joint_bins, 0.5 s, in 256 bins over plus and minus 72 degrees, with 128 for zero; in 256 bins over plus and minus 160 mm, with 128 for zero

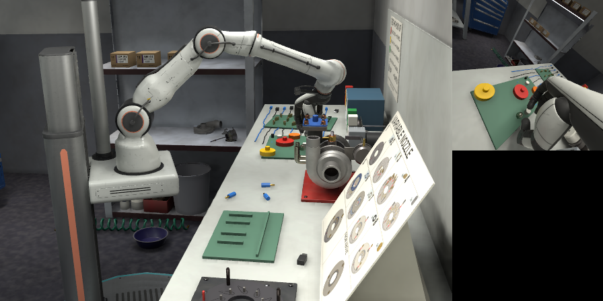R joints 10 41 71 8 100 -147, 671 32 892, -1 5 -100, -11 99 5, 13, tips 25 42 154, 24 91 157, 9 61 105, -14 57 94, -30 56 84. Torso joints 427. Base. Camera 28 -1835 1450, 17 94 -30, 98 -19 -3

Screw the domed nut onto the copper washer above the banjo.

123 138 118 122 134 119 25 128 128 128 128 128 128 128 128 128 128 128 128 128 128 128 128 128 128 128
